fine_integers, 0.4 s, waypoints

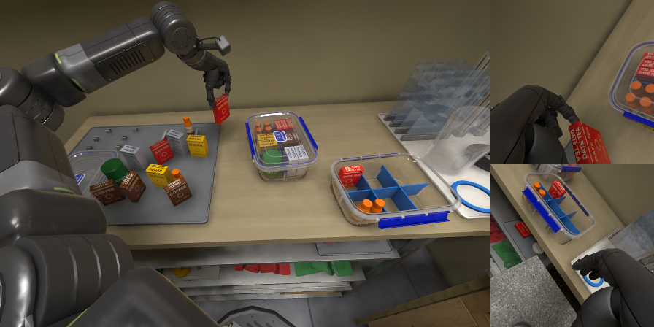R 459 -398 1022, 0 0 -100, 50 86 0, 96, tips 15 -12 123, 21 106 124, 4 106 125, -13 107 122, -28 104 102. L 515 424 1041, 0 0 -100, -99 -12 0, 38, tips 14 -4 124, 21 -71 126, 6 -43 74, -10 -40 66, -22 -39 60. Base. Head 34 43. Camera 100 46 1338, 55 40 -73, 55 -83 -4
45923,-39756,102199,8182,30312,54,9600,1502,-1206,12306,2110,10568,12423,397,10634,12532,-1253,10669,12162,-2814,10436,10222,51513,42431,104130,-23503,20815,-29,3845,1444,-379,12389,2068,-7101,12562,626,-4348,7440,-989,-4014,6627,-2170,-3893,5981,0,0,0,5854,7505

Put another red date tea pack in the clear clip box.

45953,-39809,102141,8184,30319,56,9600,1492,-1200,12307,2112,10562,12425,393,10631,12533,-1256,10666,12164,-2816,10434,10224,52218,26810,104351,-19712,24412,-25,2340,1491,-725,12410,2092,-6630,12461,591,-4366,7415,-994,-4011,6629,-2104,-3891,5951,3,-5,-3,5852,7503
